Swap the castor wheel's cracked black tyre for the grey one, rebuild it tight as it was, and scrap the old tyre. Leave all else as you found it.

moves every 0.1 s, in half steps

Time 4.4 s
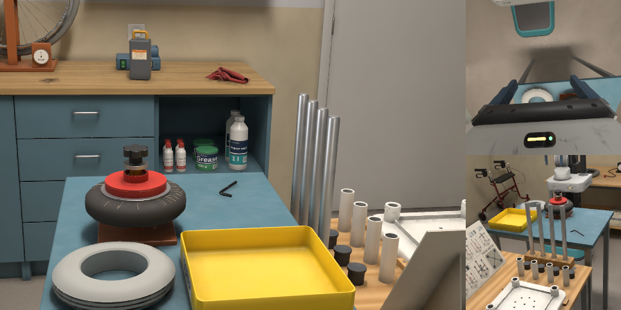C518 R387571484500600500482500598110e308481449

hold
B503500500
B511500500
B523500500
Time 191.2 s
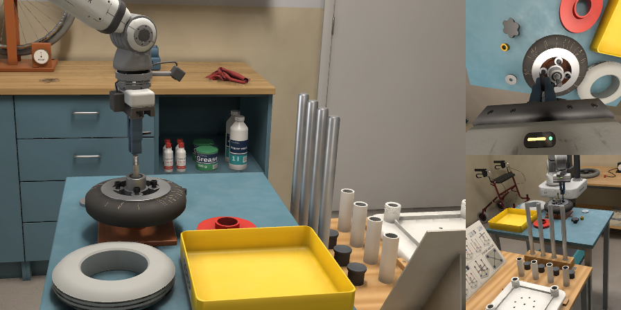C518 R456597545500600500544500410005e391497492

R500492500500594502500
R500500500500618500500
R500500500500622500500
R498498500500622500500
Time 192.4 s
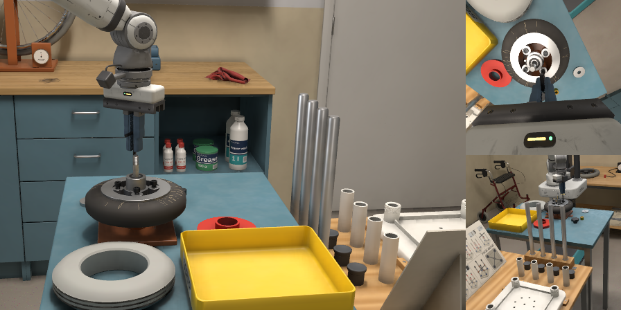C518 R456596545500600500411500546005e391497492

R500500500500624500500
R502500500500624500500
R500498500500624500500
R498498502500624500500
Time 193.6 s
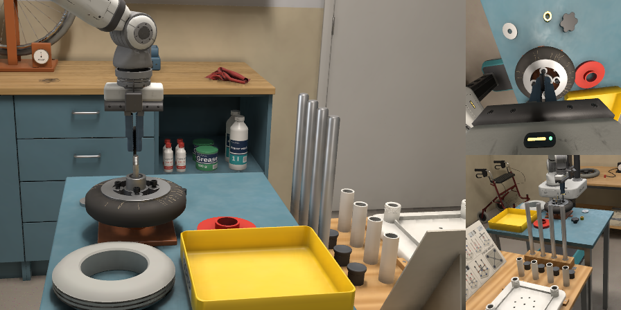C518 R456596545500600500600500504005e391497492

R500504500500530500500
R500508500
R500510500
hold
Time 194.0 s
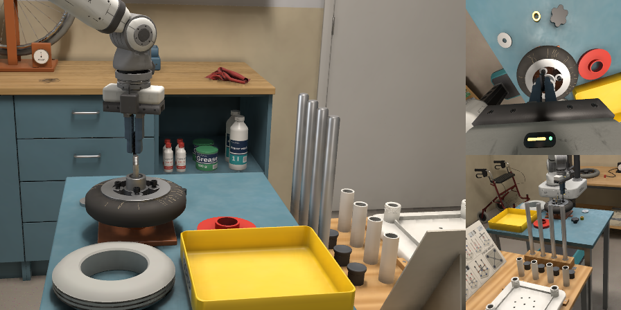C518 R456598545500600500600500491005e392497492

hold
hold
R500502500500452500500
R498502500500402500500
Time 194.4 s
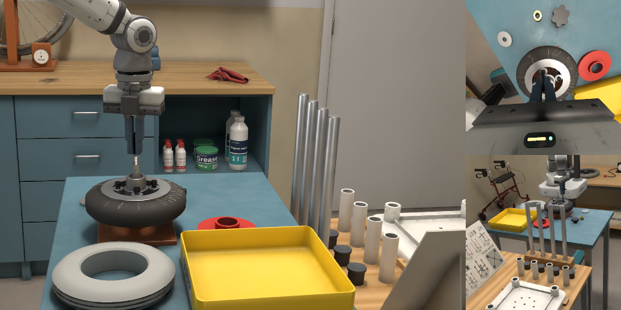C518 R456598545500600500600500502005e392497492

R498500500500378500500
R498500500500376500500
R500500500500376500500
R500500500500376500500
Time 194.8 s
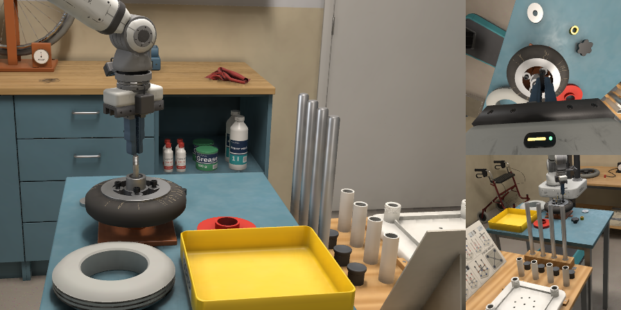C518 R456598545500600500571500570005e391497492

R500502500500376500500
R500502500500376500500
R500502500500376500500
R500502500500376500500
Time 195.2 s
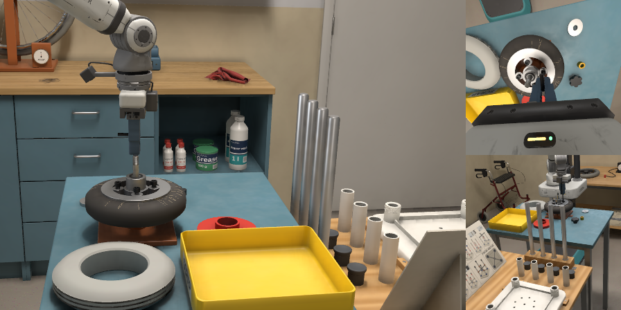C518 R456598545500600500480500598005e392497492

R498502500500378500500
R498502500500378500500
R500502500500376500500
R500502500500376500500
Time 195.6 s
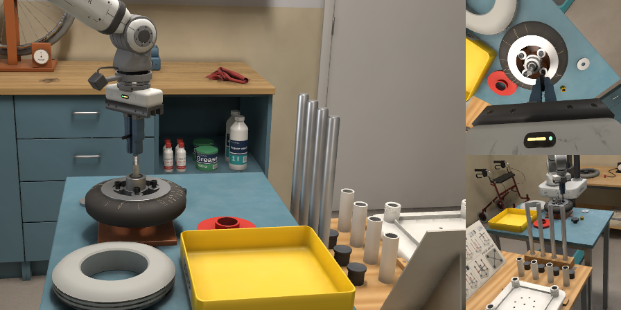C518 R456598545500600500412500547005e392497492

R500502500500376500500
R500502500500376500500
R500502500500376500500
R498502500500376500500
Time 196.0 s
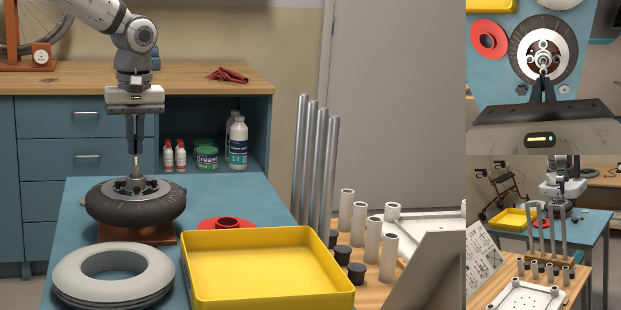C518 R456598545500600500407500462005e392497492

R498500500500376500500
R498500500500376500500
R500500500500376500500
R498500500500376500500
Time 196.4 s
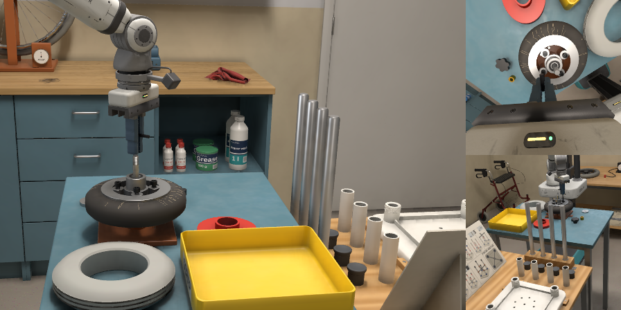C518 R456598545500600500470500405005e392497492

R498502500500376500500
R498500500500384500500
R500494500500426502500
R500488500500478502500
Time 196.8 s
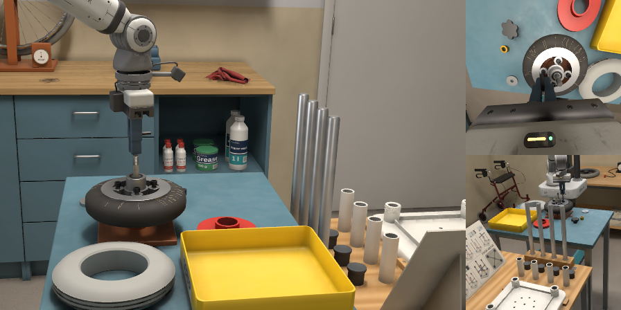C518 R456598545500600500543500410005e392497492

R498488500500544500500
R498492500500594500500
R500498500500618500500
R502500500500622500500
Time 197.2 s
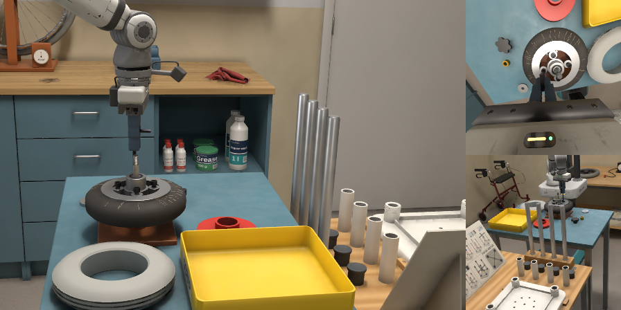C518 R456596545500600500492500400005e391497492

R500500498500624500500
R498500500500624500500
R500500500500624500500
R500500500500622500500
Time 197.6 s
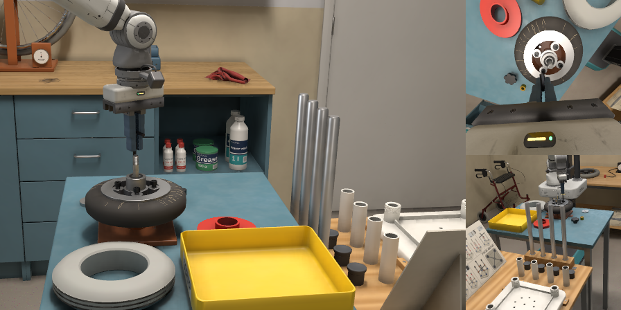C518 R456596545500600500418500442005e391497492

R500498500500622502500
R498498500500624502500
R500500500500624500500
R500500500500624500500
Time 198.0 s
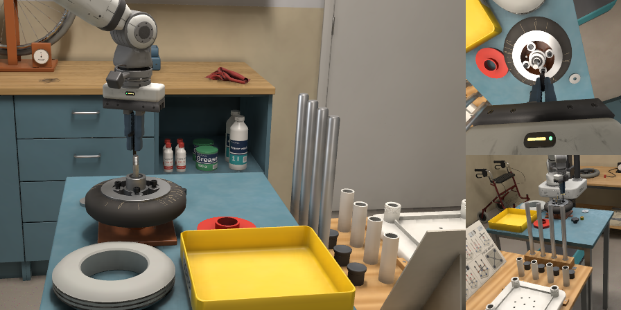C518 R456596545500600500403500526005e391497492

R500500500500624500500
R500500500500624500500
R498500500500624500500
R498498500500624502500
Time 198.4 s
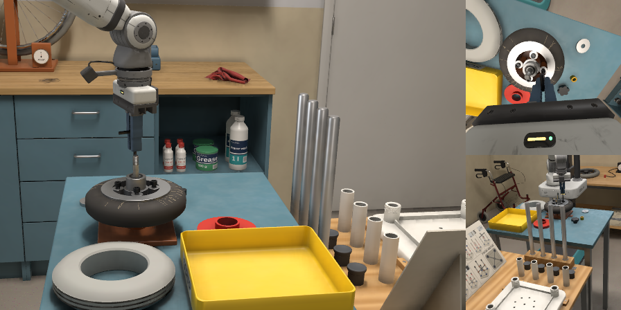C518 R456596545500600500459500591005e391497492

R500498500500622502500
R500500500500622500500
R500500500500624500500
R500498500500624500500
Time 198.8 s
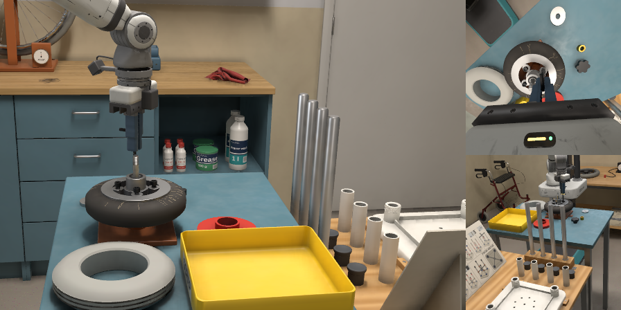C518 R456596545500600500543500590005e391497492

R500500500500624500500
R500500500500624500500
R500500500500624500500
R500500500500616500500
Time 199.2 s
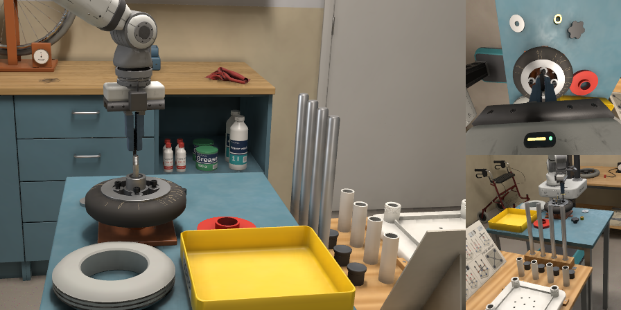C518 R456596545500600500597500524005e391497492

R500502500500574500500
R500504500500530500500
R500506500
R500510500
